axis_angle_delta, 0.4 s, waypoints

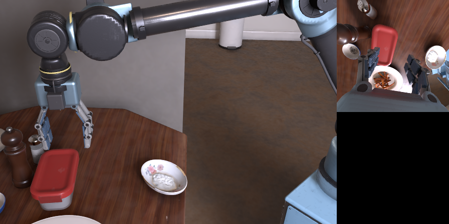R 675 720 160, 0 1 -100, -59 -81 -1, 80. Camera 29 980 645, 63 -56 -53, -66 -75 0

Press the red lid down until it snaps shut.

position: -0.6 -1.1 0.8; rotation: -0.93 0.09 -0.35 0.4; gripper: 8.0
